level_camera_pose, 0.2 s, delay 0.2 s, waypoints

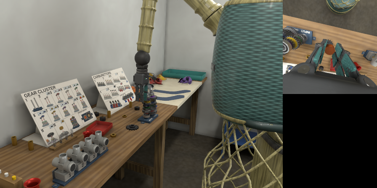R 8 397 1284, 0 100 0, -50 -1 -86, 27. Base. Camera 601, 1 28 96, 100 -2 0
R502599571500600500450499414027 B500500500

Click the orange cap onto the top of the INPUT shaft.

R512594593500600500447500415001
